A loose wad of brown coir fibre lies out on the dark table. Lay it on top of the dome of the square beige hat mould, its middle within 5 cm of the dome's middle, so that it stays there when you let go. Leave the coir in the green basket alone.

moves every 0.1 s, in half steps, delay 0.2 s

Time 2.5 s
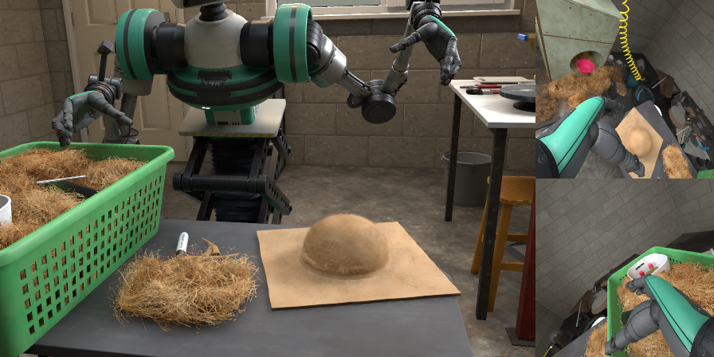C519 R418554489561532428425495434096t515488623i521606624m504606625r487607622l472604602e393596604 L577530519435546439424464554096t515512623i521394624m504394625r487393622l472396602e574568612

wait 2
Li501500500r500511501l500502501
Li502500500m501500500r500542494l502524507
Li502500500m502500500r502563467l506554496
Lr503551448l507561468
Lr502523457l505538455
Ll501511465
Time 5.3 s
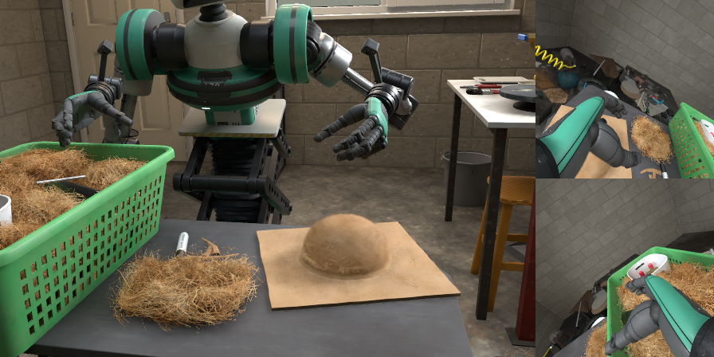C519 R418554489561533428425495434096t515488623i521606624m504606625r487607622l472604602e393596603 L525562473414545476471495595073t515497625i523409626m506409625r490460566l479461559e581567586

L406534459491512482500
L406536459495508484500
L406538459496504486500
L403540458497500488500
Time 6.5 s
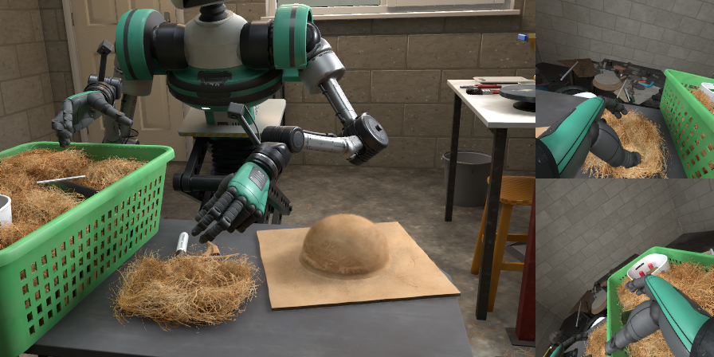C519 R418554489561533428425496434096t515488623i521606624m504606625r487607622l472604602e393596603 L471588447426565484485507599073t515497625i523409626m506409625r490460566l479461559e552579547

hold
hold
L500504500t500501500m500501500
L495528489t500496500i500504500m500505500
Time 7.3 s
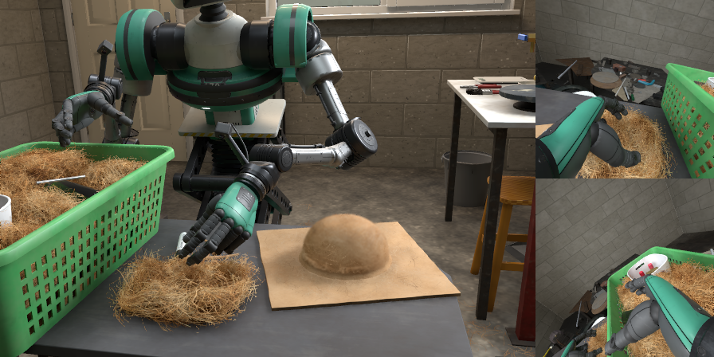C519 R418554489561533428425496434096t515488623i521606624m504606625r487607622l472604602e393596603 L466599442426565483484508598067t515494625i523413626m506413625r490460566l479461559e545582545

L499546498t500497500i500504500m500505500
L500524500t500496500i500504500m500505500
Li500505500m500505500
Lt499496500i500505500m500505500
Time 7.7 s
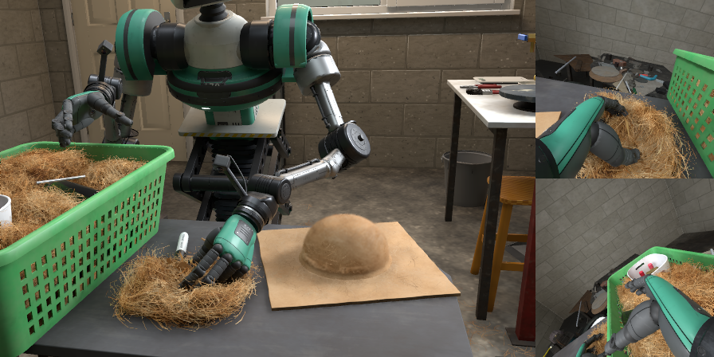C519 R418554489561532428425495434096t515488623i521606624m504606625r487607622l472604602e393596603 L466610440426565483484508598058t516491625i523418626m506419625r490460566l479461559e542583545

Lt499496500i500505500m500505500
Lt499496500i500505500m500505500
L501502502t499496500i500505500m500505500
Lt499496500i500506500m500505500
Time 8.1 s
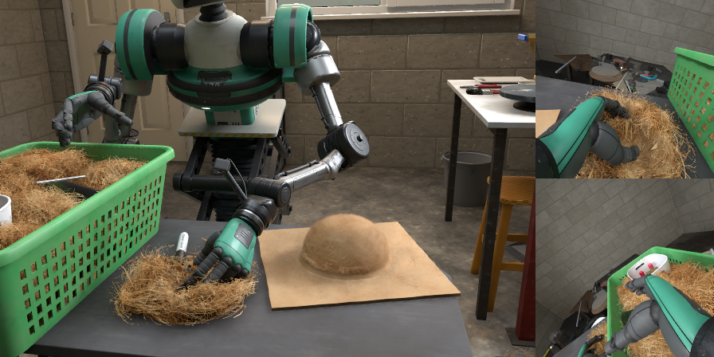C519 R418554489561532428425495434096t515488623i521606624m504606625r487607622l472604602e393596604 L466611440426565482484508598048t516487625i523423626m507424625r490460566l479461559e542583545

Lt499495500i500506500m499505500
Lt499495500i500506500m499505500
Lt499495500i500506500m499505500
Lt499494500i500506500m500505500
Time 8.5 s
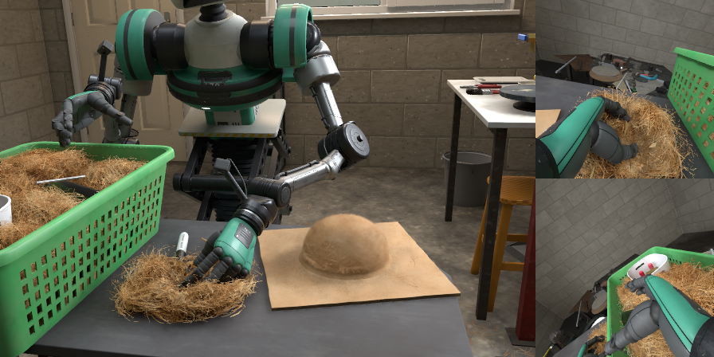C519 R418554489561532428425495434096t515488623i521606624m504606625r487607622l472604602e393596604 L466611440426565482484508598037t516482625i523431626m507430625r490460566l479461559e542583545

Lt499494500i500506500m500505500
Lt499494500i500506500m500505500
Lt499494499i500506499m500505500
Lt499493499i500506499m499505500
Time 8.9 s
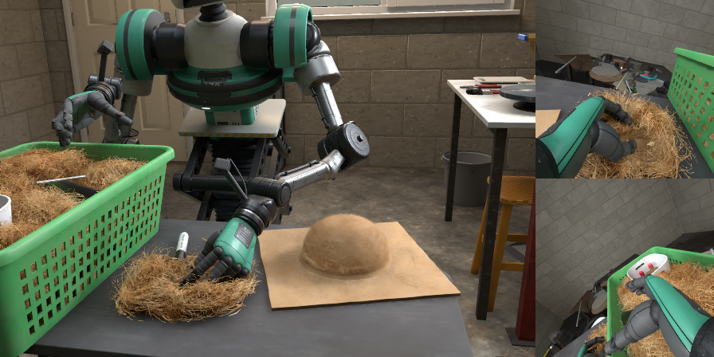C519 R418554489561532428425495434096t515488623i521606624m504606625r487607622l472604602e393596603 L466610440426565482484508598025t516476625i523438626m507435625r490460566l479461559e542583545

Li500506500m499505500
Lt500496500m499505500
Lt500496500i500505500m500505500
Lt500496500i500506499m500505500
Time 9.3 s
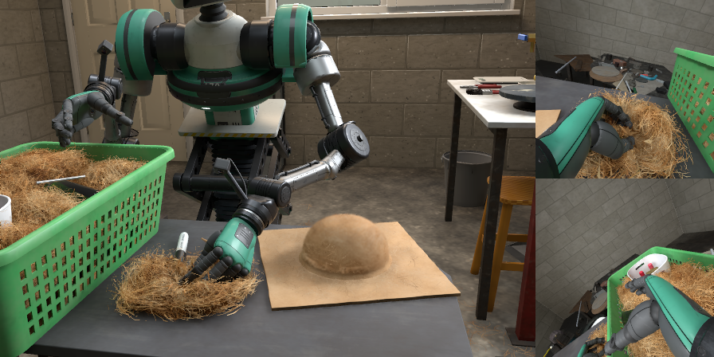C519 R418554489561532428425495434096t515488623i521606624m504606625r487607622l472604602e393596603 L466610440426565482484508598013t515470624i524444625m506439625r490460566l479461559e542583545

Lt500495500i500506499m500506500
Lt499495500i500505499m500506500
Lt499495500m500506499
Lt499494500m499507499
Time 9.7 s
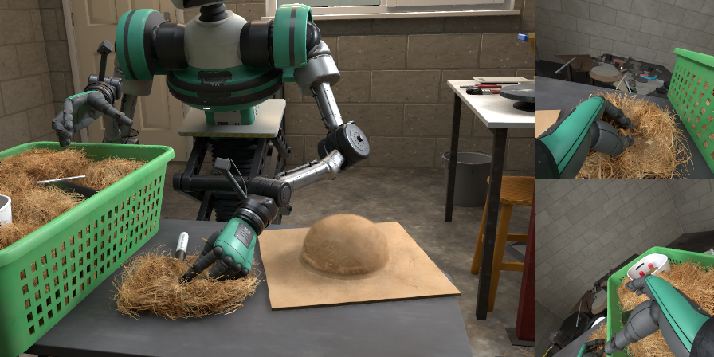C519 R418554489561532428425495434096t515488623i521606624m504606625r487607622l472604602e393596603 L466610440426565482484508598003t516465625i524451625m507444626r490460566l479461559e542583545

Lt500494500m499505499
Lt500492500m499502499
Lt500491499
Lt500488497i499502499m499505497
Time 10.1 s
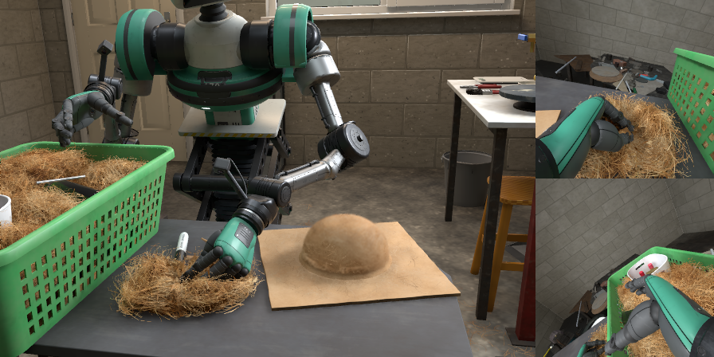C519 R418554489561532428425495434096t515488623i521606624m504606625r487607622l472604602e393596603 L466610440426565482484508598000t515463626i524453625m507447627r490460566l479461559e542583545

Lt502474489i496511495m498516493r500500498l500500499
Lt504459478i493518491m497524487r500500497l500500497
Lt506453471i491522488m499526484r500500497
Li490520489m501524485r500500497l501499497
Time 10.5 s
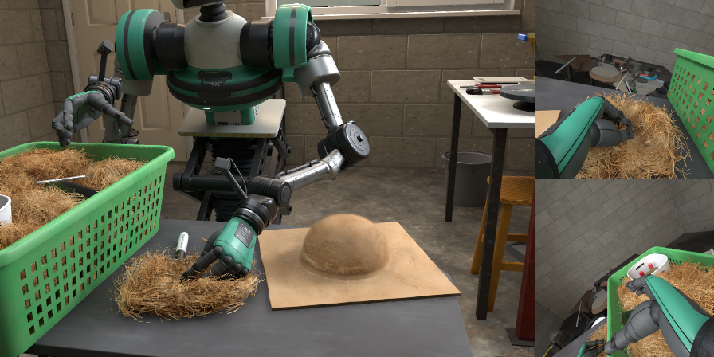C519 R418554489561532428425495434096t515488623i521606624m504606625r487607622l472604602e393596603 L466610440426565482484509598000t516458625i525452625m504447626r490460565l479461559e542583545

Li490522488r500500497
Lr500500497l501499498
Lt504456472i490522488r500500497l500500498
L501490502l500500498
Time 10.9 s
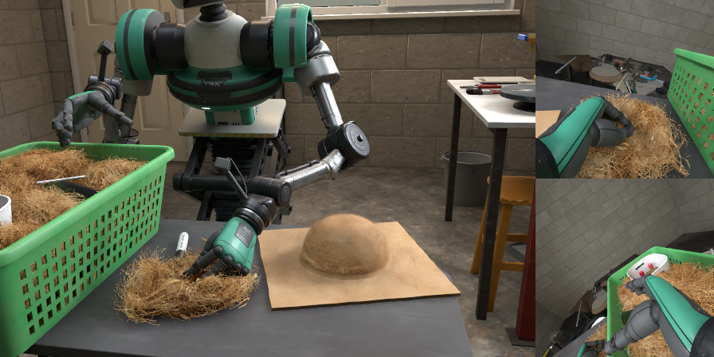C519 R418554489561532428425495434096t515488623i521606624m504606625r487607622l472604602e393596603 L466610440426565482484508598000t518456625i526452625m506448626r490460562l479460555e542583545

L501468502r500499497l500500498e510488493
L506440501l500499498
L511414502
L519406507r500499499
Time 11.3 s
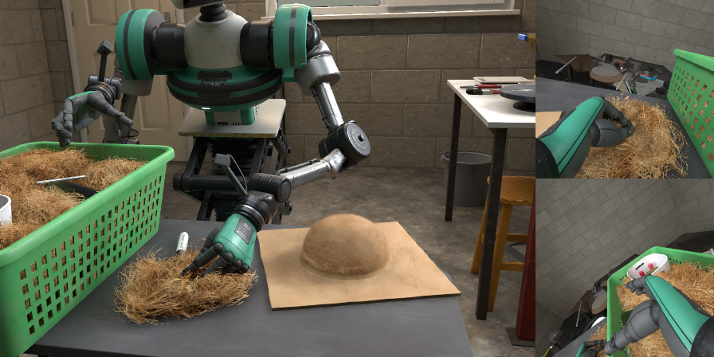C519 R418554489561532428425496434096t515488623i521606624m504606625r487607622l472604602e393596604 L466608440426565483484508598000t518456625i525452625m506448626r490460558l479460553e543582545

L528400510502502499500l500499499
L535412513r499499499
L538430514r499499499
L525460510r500498499
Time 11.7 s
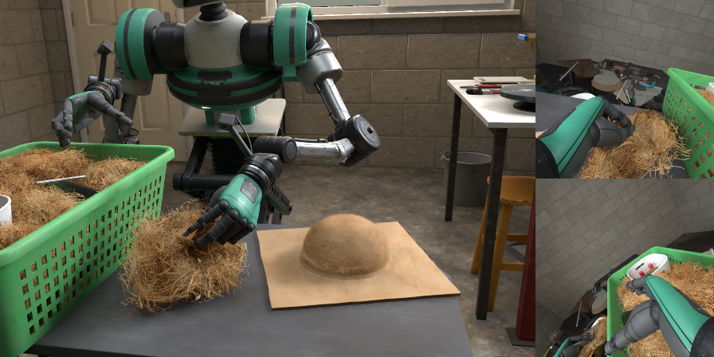C519 R418554489561532428425496434096t515488623i521606624m504606625r487607622l472604602e393596604 L470588442426566483484508598000t518455625i525451625m506449626r490459557l478459551e549578543

L510484505
Lr500499500
hold
hold
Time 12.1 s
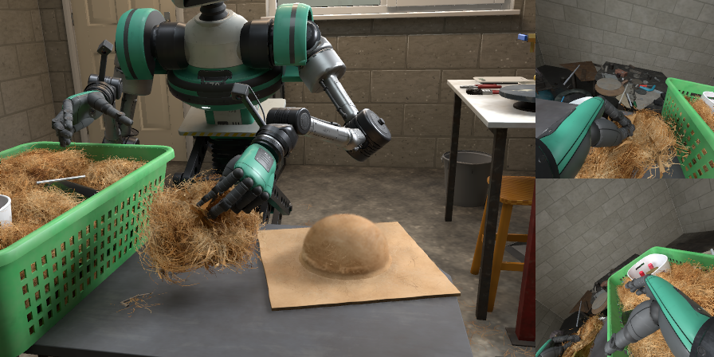C519 R418554489561532428425496434096t515488623i521606624m504606625r487607622l472604602e393596604 L475579444427566483484507598000t518455625i525451625m506449626r490457556l478458551e554575543

hold
hold
hold
L525490510500494500500
L553480523500486500500
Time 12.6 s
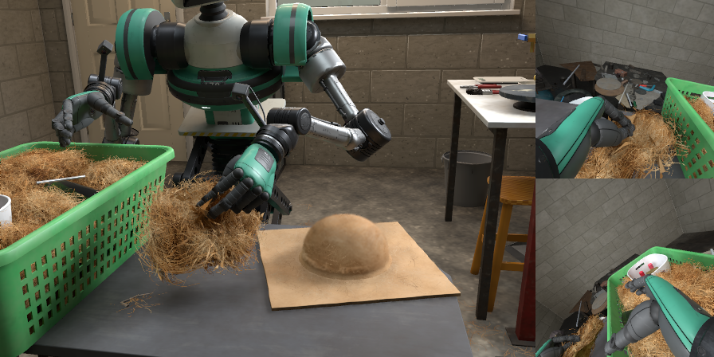C519 R418554489561532428425495434096t515488623i521606624m504606625r487607622l472604602e393596604 L475579444426566483484507599000t518455625i525451625m506449626r490457556l478458551e554575543

R501498502 L577474533502480499500e558490541
L588474540501476497500
L595474543502472496500
L598476544503468498500
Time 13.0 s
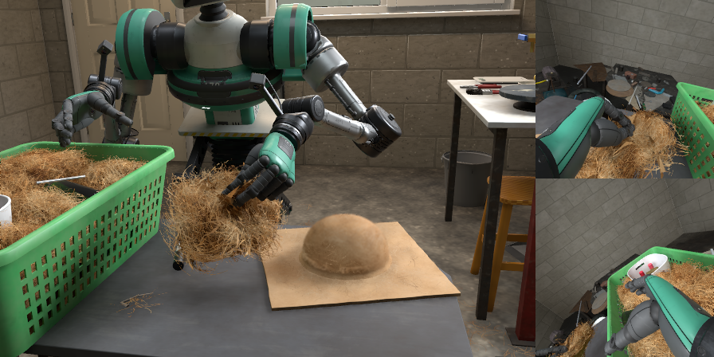C519 R418554489561532428425496434096t515488623i521606624m504606625r487607622l472604602e393596604 L487574449429566475473507596000t518455625i525451625m506449626r490457556l478458551e561574549

L598480544502466499500
L601486544501466497500
L601494544502468496500
L598502544502470496500
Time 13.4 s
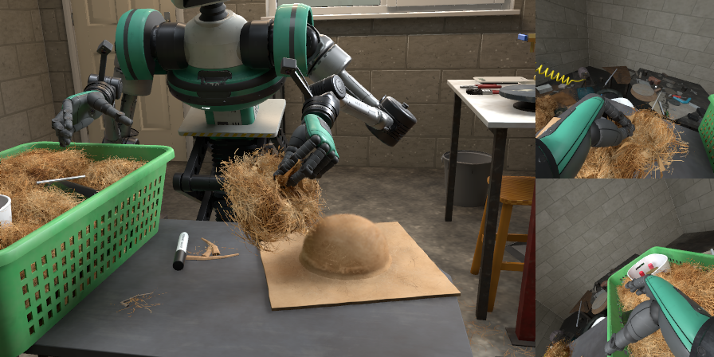C519 R418554489561532428425495434096t515488623i521606624m504606625r487607622l472604602e393596604 L508570458438567460452507587000t518455625i525452625m506448627r490457556l478458551e573571562

L590516539502474496500
L580532534502480499500
L557550525502488499500
L533560514
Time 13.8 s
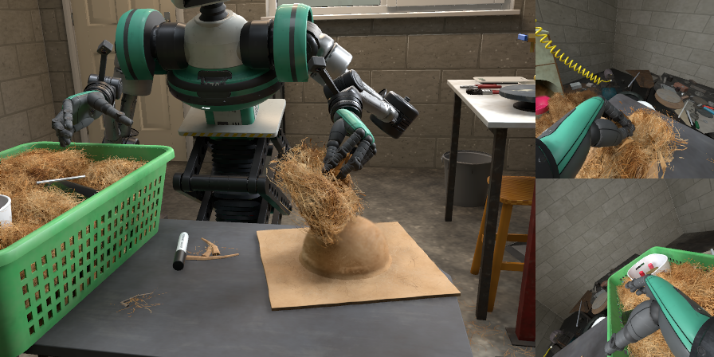C519 R418554489561532428425495434096t515488623i521606624m504606625r487607622l472604602e393596604 L528572466448569449435507576000t518455625i525452625m506448627r490457556l478458551e578570577

L516558506
L507550503e493508522
L501538502
L499528503
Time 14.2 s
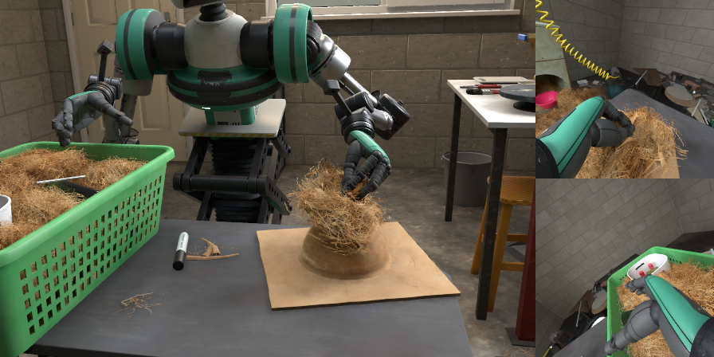C519 R418554489561532428425496434096t515488623i521606624m504606625r487607622l472604602e393596604 L535585469450569448433507574000t518455625i525452625m506448627r490457556l478458551e575574589

L499516503
L500504500
hold
hold
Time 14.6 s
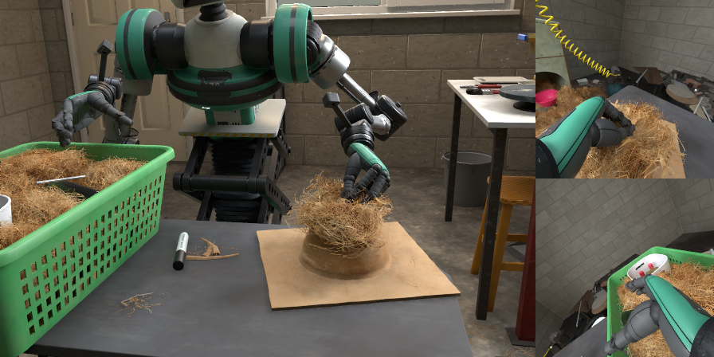C519 R418554489561532428425495434096t515488623i521606624m504606625r487607622l472604602e393596604 L535589469450569448433507574000t518455625i525451625m506448627r490457556l478458551e574575590

hold
L498500501t504457473m498524484
Lt502471484i495511495m499513490r500501502l500501501
Lt498502497i499493500m501492497r500501504l501502505
Lt497525500i499475500m500477499r500503507l501502508
Lt495530500i499479500m499477499r500502507l501502506
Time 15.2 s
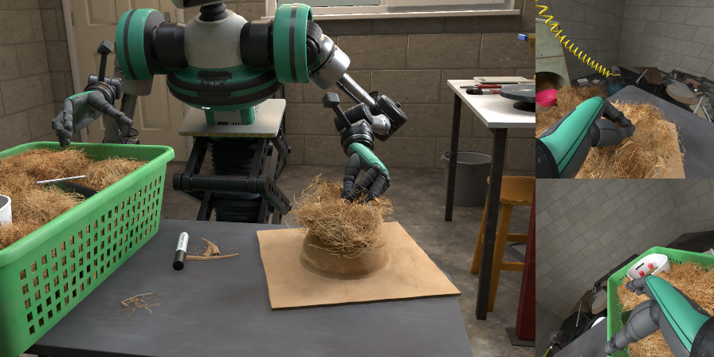C519 R418554489561532428425496434096t515488623i521606624m504606625r487607622l472604602e393596604 L535589469450569448433507574000t518455625i526451625m507448627r490457556l478458551e574575590

Lt497529500i500481500m498480500r500501505l500501504
Lt499512500i499491500m499493500r500500502l500500502
Lt500502500m500499500r500500502
hold
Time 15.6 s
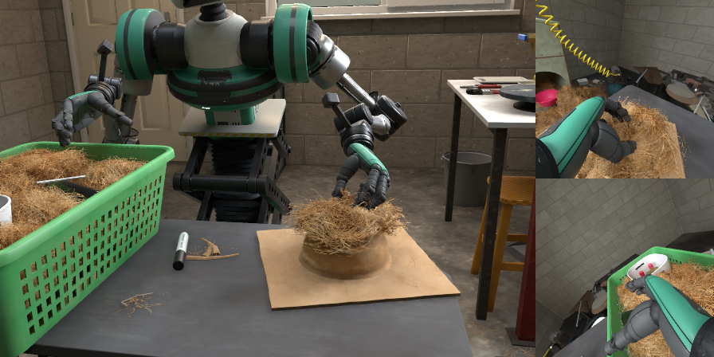C519 R418554489561532428425496434096t515488623i521606624m504606625r487607622l472604602e393596604 L535589469450569448433507574042t515482624i525427626m507424625r490460564l479461558e574575590

hold
Lt500499500m500501500
hold
L500498500t500502500i500497499m500498500
L500490500t500508500i500492499m500492500
L498478501t500513500i500487499m500486500
L498464501t500517500i500484500m500483500
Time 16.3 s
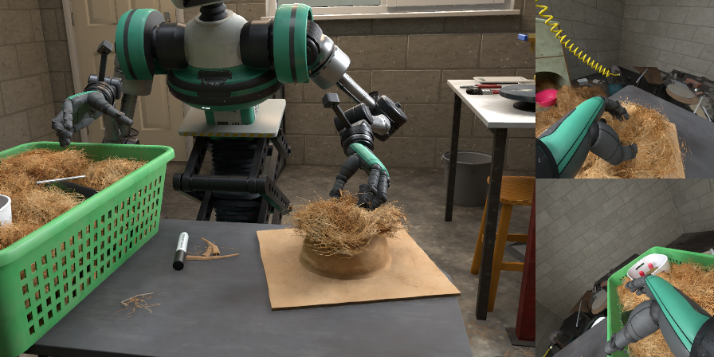C519 R418554489561532428425495434096t515488623i521606624m504606625r487607622l472604602e393596604 L535589469450569448433507574047t515484624i524422626m507423625r490460566l479461560e574575590

L498454501
L495442503e516482480
L489430505e517480475
L479420509e516480466
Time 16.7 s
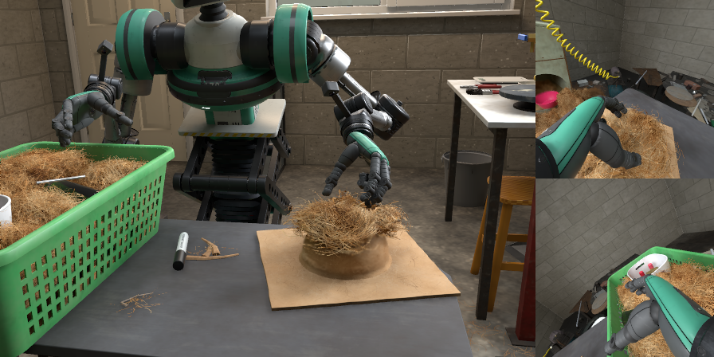C519 R418554489561532428425495434096t515488623i521606624m504606625r487607622l472604602e393596604 L534580469450569448433507574083t515502624i524404625m507404625r490460566l479461560e577573587

L472416511e516478459
L462426515e515478457
L459440517e511478459
L462456518
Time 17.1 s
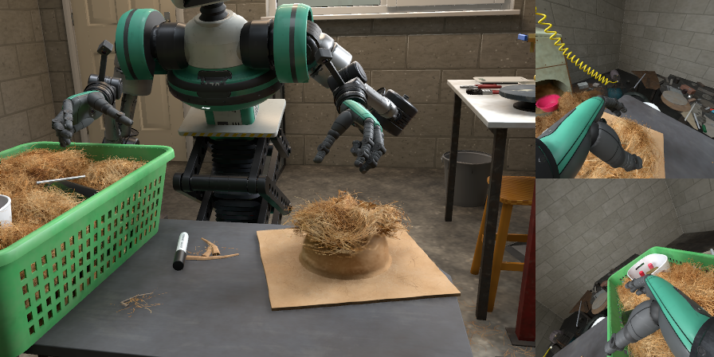C519 R418554489561532428425496434096t515488623i521606624m504606625r487607622l472604602e393596604 L529563471451569448433507574085t515503624i524404625m507403625r490460566l479461560e580568579

L468468514
L481484508
hold
hold
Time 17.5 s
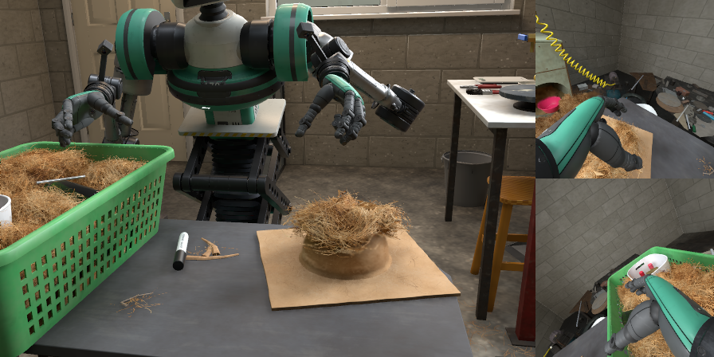C519 R418554489561532428425495434096t515488623i521606624m504606625r487607622l472604602e393596604 L522555475451569448433507573085t515503624i524404625m507403625r490460566l479461560e581565574

hold
hold
hold
hold
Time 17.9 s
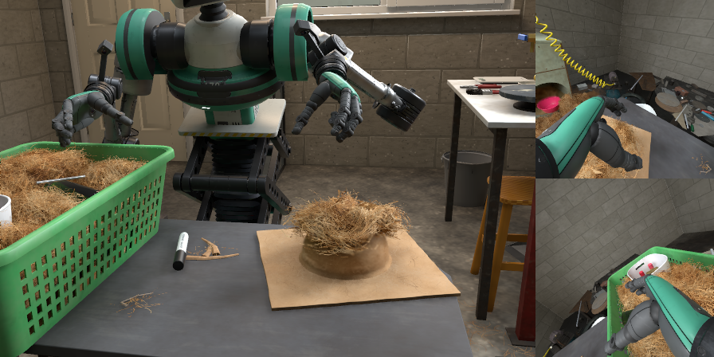C519 R418554489561532428425496434096t515488623i521606624m504606625r487607622l472604602e393596604 L522555475450570448433507574085t515503624i524404625m507403625r490460566l479461560e581565573

hold
hold
hold
hold
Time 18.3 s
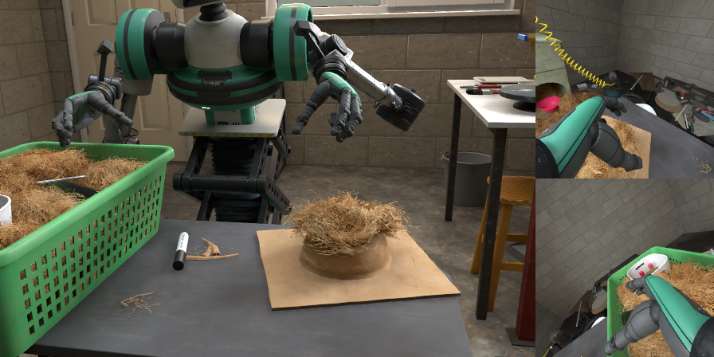C519 R418554489561532428425496434096t515488623i521606624m504606625r487607622l472604602e393596604 L522555475450569448433507574085t515503624i524404625m507403625r490460566l479461560e581565573

done
